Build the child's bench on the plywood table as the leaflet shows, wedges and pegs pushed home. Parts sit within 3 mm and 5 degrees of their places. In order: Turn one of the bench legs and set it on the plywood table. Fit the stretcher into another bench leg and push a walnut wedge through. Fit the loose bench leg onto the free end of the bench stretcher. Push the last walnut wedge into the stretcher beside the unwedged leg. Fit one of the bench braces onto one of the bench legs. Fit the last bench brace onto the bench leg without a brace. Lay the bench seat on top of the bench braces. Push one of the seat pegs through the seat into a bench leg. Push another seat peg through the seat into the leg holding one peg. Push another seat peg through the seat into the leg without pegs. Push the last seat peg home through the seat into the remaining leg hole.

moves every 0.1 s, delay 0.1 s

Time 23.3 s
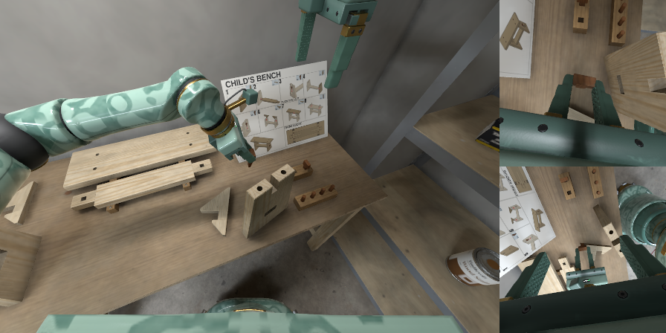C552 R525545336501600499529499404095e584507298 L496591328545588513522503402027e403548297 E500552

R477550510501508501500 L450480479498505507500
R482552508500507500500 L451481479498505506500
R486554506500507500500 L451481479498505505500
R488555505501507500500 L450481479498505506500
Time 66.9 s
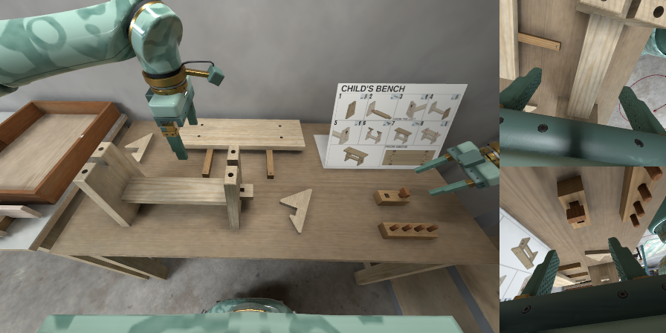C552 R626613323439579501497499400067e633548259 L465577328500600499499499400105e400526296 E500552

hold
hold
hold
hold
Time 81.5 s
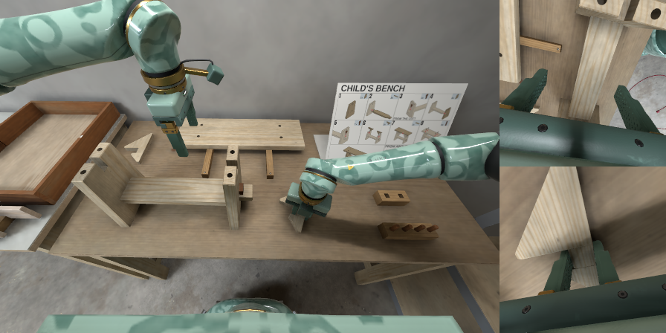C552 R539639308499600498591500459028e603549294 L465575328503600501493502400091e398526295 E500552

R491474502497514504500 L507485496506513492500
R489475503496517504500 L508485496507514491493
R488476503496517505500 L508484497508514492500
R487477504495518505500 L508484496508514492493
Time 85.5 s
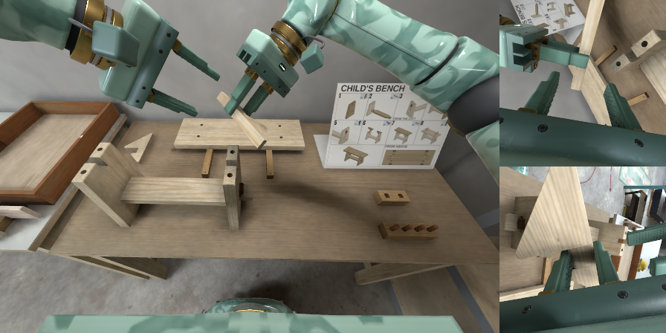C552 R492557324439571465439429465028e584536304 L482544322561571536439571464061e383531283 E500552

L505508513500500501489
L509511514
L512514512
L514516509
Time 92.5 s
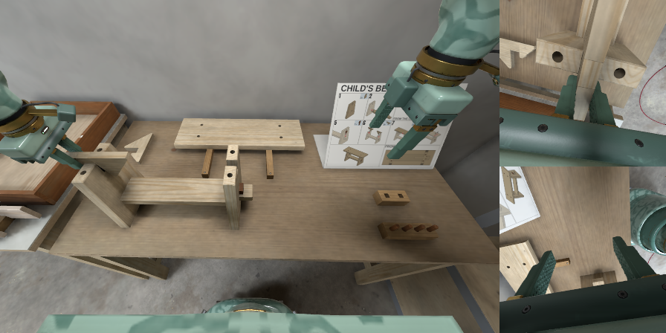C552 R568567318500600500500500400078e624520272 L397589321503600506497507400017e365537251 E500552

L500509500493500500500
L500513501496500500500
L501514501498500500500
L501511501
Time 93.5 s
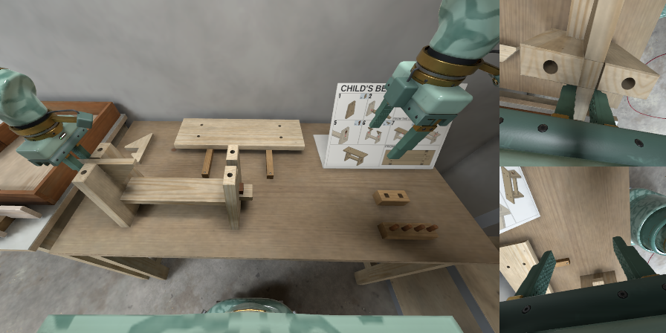C552 R568567318500600500500500400078e624520273 L397596321503600499497499400017e366539255 E500552

hold
hold
hold
L500496500
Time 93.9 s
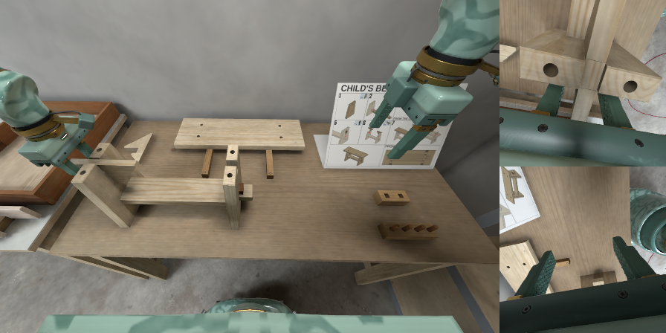C552 R568567318500600500500500400078e624520273 L398597321502600498497498400044e366539255 E500552

L500490500
L500480500
L501470499
L501470499
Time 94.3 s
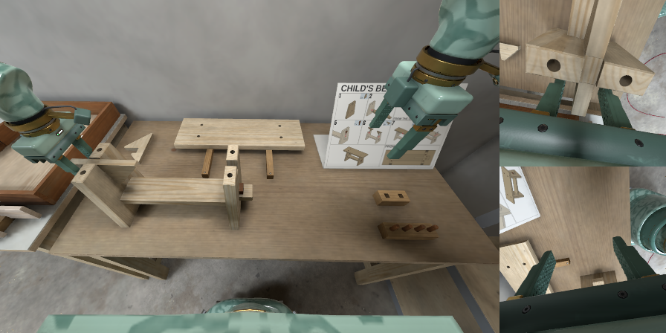C552 R568567318500600500500500400078e624520273 L398590321502600499497499400044e366537255 E500552

L500477499
L500486500
L500494500
hold
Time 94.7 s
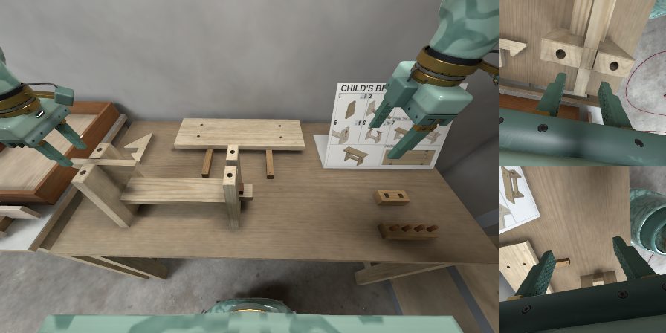C552 R568567318500600500500500400078e624520273 L398582321502600499497499400044e366535256 E500552

hold
L500495500500497499504
L500490502500494500508
L501484506500489500500e502492505
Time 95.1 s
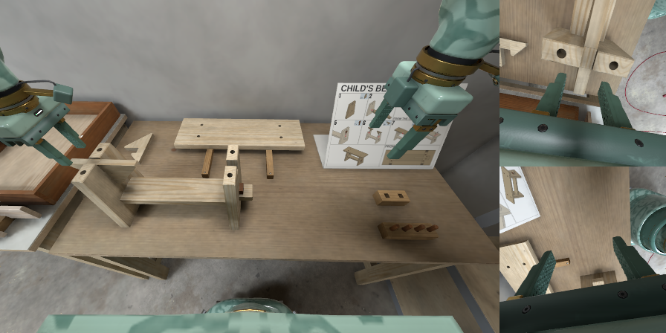C552 R568567318500600500500500400078e624520273 L398580321503600499500499400052e366534256 E500552

L501480509500485500505
L501479514500483501500
L502481518499482501504
L503486523499482500500
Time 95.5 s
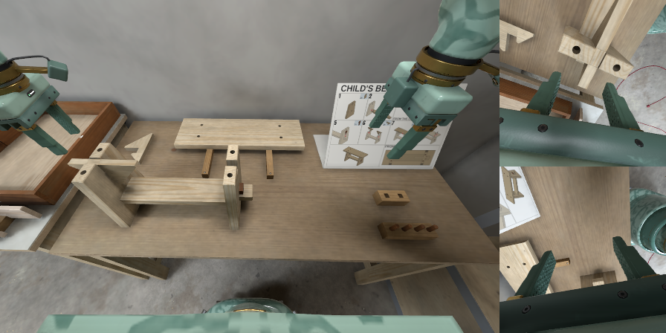C552 R568567318500600500500500400078e624520273 L398572326502600499523498403061e369531262 E500552

L503492526500482500504
L502498526501482501500
L502503526500482501505
L502509525500482501500
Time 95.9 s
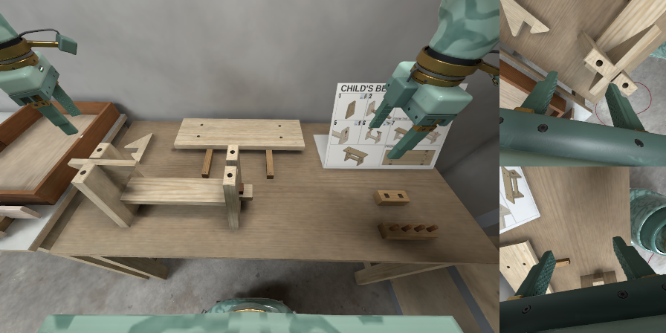C552 R568567318500600500500500400078e624520273 L399570338502600499549498413070e375529272 E500552

L503514524501481501503
L502518521501482500500
L501520518501482500500
L501523515500482501500
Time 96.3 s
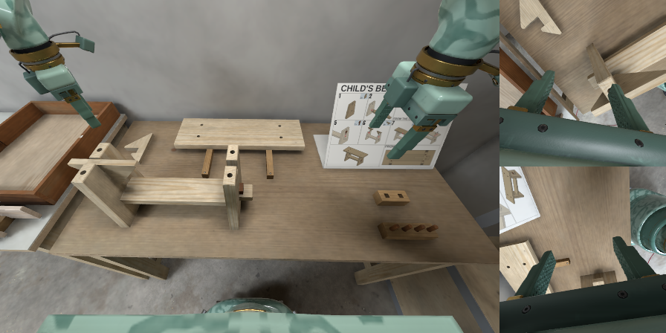C552 R568567318500600500500500400078e624520273 L400576348502600499571498430073e380533279 E500552

L501524513500482501504
L501525512501482500500
L501527509501482500500
L501527507501482501500
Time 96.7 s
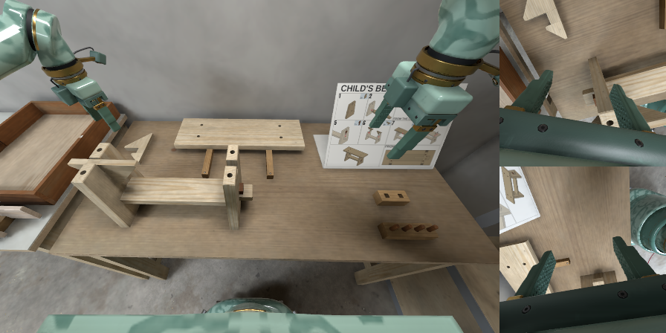C552 R568567318500600500500500400078e624520273 L401587354501600499588498452077e383539283 E500552

L500527506501482501500
L500527505501482500500
L500528503500482500500
L500527502500483500500
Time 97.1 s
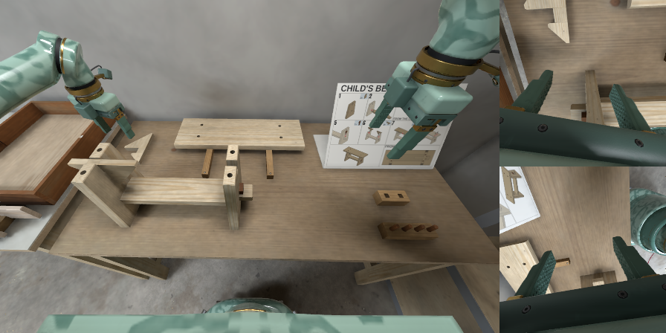C552 R568567318500600500500500400078e624520273 L401600356501600500598499478077e386546285 E500552

L500525502501484500500
L500518501501488501500
L500511500500492501500
L500505500500496500500
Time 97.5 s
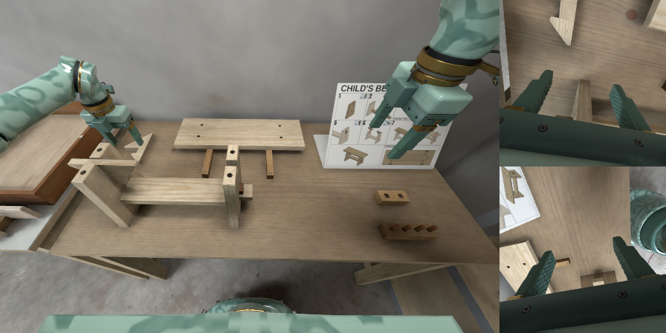C552 R568567318500600500500500400078e624520273 L401609357500600500600500499077e387551285 E500552

hold
hold
hold
B501501500
B505504500
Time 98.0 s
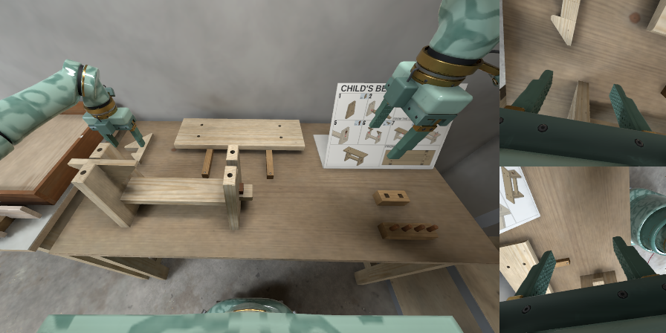C552 R568567318500600500500500400078e624520273 L401610357500600500600500501077e387551286 E500552

B510508500
B514511499
B518514499
B520517499
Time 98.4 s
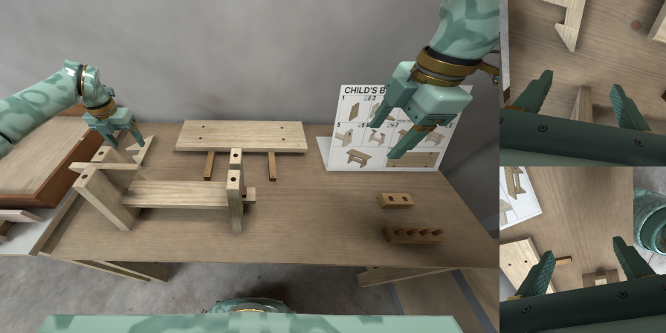C552 R568567318500600500500500400078e623520274 L401610357500600500600500501077e386551287 E500552

B521518499
B521517499
B520516500
B517514500
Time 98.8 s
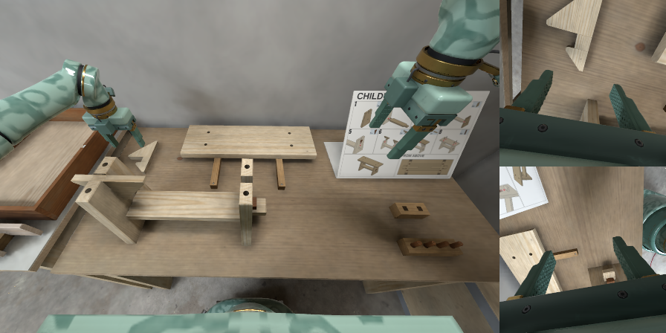C552 R568567318500600500500500400078e623520274 L401610357500600500600500501077e387551286 E500552

B513510499
B508506499
hold
hold
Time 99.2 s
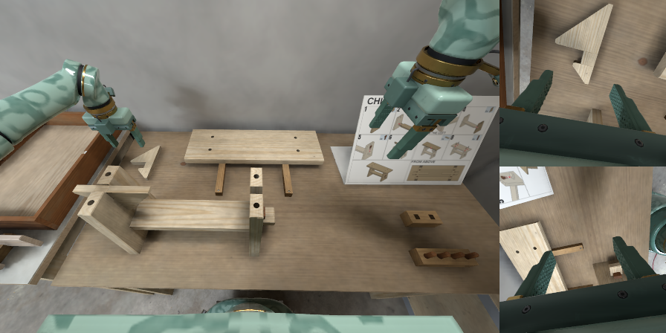C552 R568567318500600500500500400078e624520272 L401610357500600500600500501077e387551285 E500552

hold
hold
hold
L504503500500500500491
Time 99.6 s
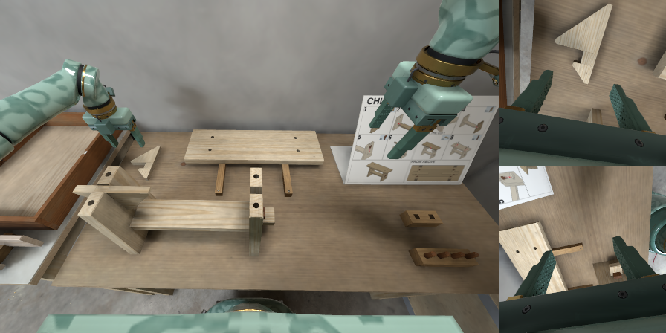C552 R568567318500600500500500400078e624520273 L401610357500600500600500501077e387551285 E500552

L508509500500500500478
L508521500500501500500
L506532501500501500493
L504541501500501500500
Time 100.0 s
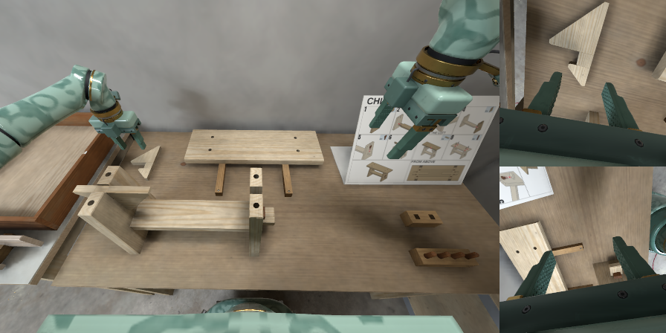C552 R568567318500600500500500400078e624520273 L404617357500600500600500501048e390555287 E500552

L501544500500501500500
L499540499500501500500
L499531500
L500523500
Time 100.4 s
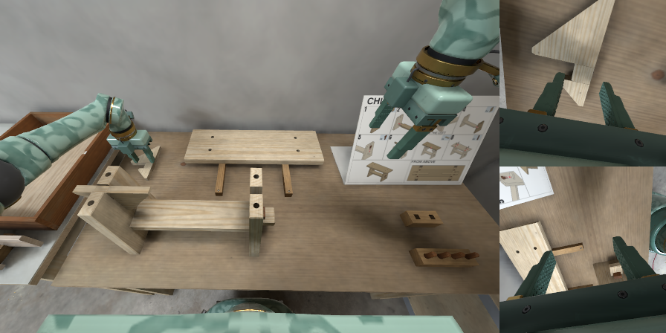C552 R568567318500600500500500400078e624520273 L404635357500600499600500499048e395563288 E500552

L500516500
L500511499500500500500
L500506500
L500503500
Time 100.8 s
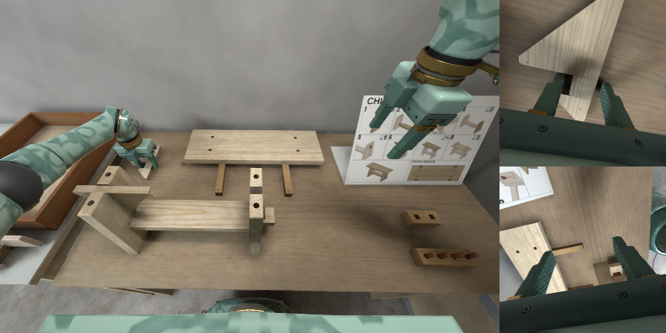C552 R568567318500600500500500400078e624520273 L404642357500600499600500499048e398566289 E500552

hold
hold
L500499499500500500460
L500499499500500500460
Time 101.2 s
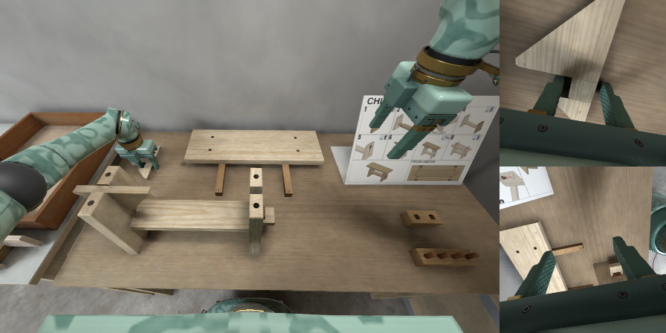C552 R568567318500600500500500400078e624520273 L404642357500600499600500499048e398566289 E500552

L500499500500500500460
L500499500500500500490
L500499500500500500490
L500499499500500500490
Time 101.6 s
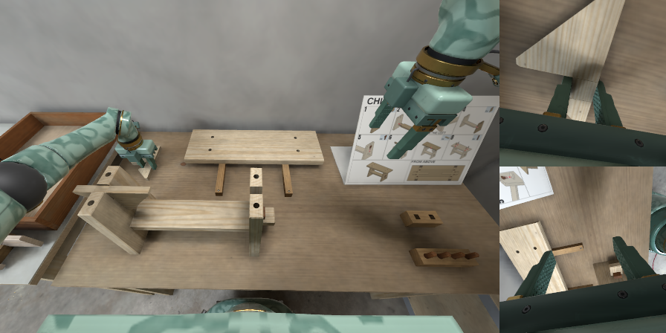C552 R568567318500600500500500400078e624520273 L405642357501600499600499499028e398566289 E500552

hold
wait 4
R498497499500502501497 L501494500
R494494499499505503494 L503487499501500499500
R489490500498510506500 L509477496501499497500
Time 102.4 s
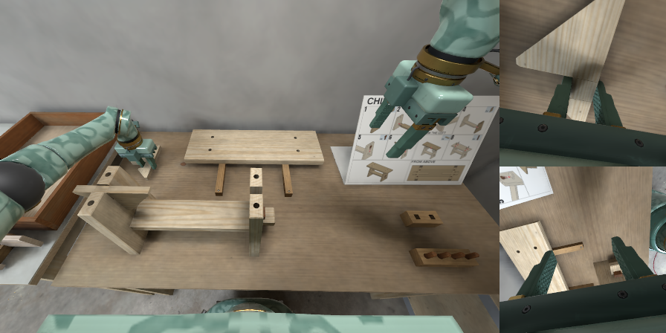C552 R567566318498600499497499400072e624520273 L405640357501600499600499499028e396565288 E500552

R485488500497513508500 L518469493501498495500
R483488500496515508500 L528464490501498493500
R481488500495516509496 L537462487502498492500
R479488500495516509500 L541462485502497491500
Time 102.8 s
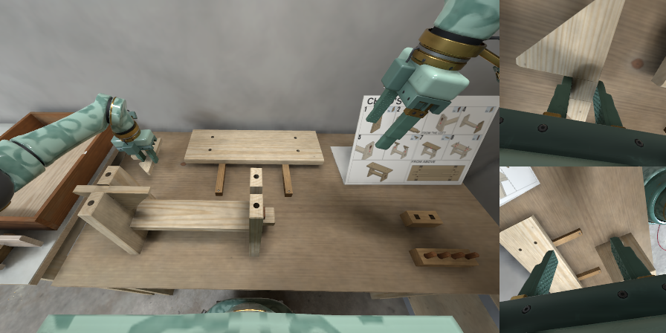C552 R559561319485599495475492403068e622521275 L416625353510600502600490502028e388560283 E500552

R479488500495516509497 L542463484502496490500
R479488500494516509500 L544463484501497489500
R479488500493515508500 L544464484501497490500
R479489500493515508500 L544465484502497490500e499502498
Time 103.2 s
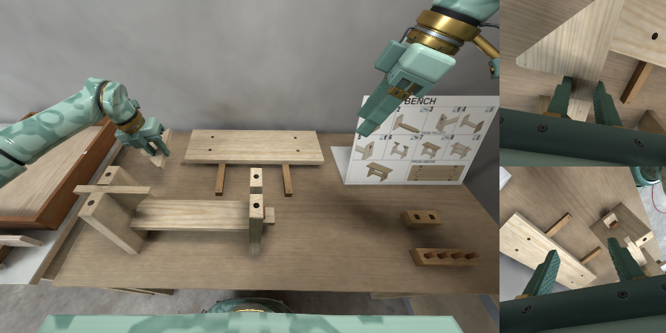C552 R550556319471595491455478414065e620522279 L435609347523597506597476507028e385558281 E500552

R478490500493515508496 L544465484502497490500
R478489500492515508500 L545465483501497490500
R479489501491515508500 L546464484501497490500
R479490501491514508500 L546465484501497489500
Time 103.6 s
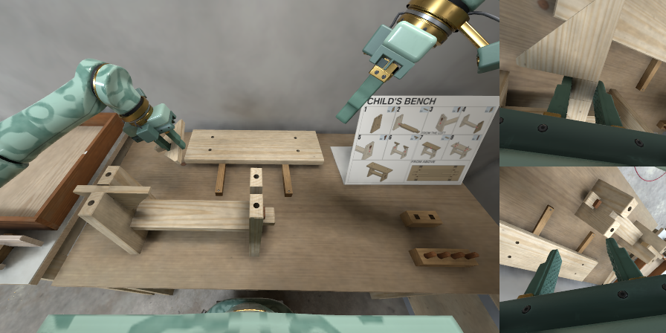C552 R540551319458590488440462430061e617524283 L454594340536593510592463511028e386559282 E500552

R479490500490514508500 L544466483501497489500
R478490500490514508500 L544466483501498490500
R478489500490514508500 L545466484501498490500
R478490500489513507500 L545467484501497490500
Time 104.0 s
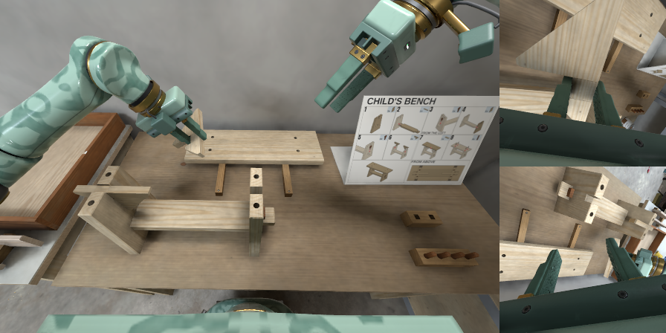C552 R531547320445582485432446451061e614527286 L473579333549586513585449514028e392560286 E500552

R478491501488513507500 L545467483501497490500
R479493501488512507500 L545467483501498490500
R481495500489511506500 L546468483501498490500e529504517
R486497500492508505500 L544472483501498490500e531505516
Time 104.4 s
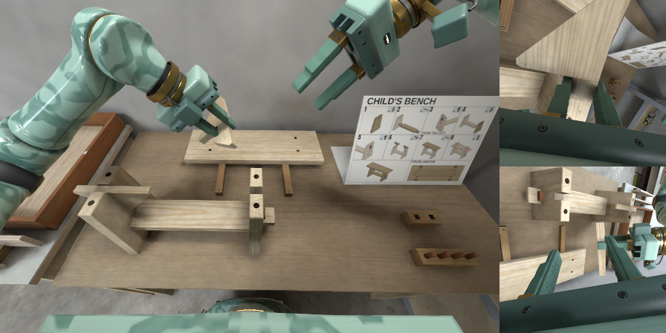C552 R522544320435574482431433475061e611530289 L493565325561578516576437517028e402561294 E500552

R490498500495505503500 L541476483500498491500
R495499500497502502500 L531483488500498493500
R498499499499501501500 L521489492501499495500
R500500499 L510495495
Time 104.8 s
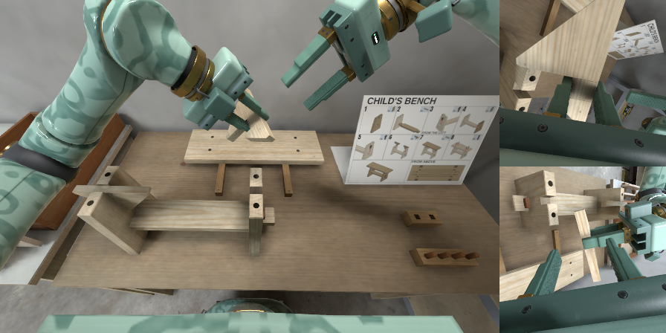C552 R519543320432570481432429482061e610531290 L507557320568571519569430518028e413561298 E500552

hold
L500500499
hold
R500500499
R499501496
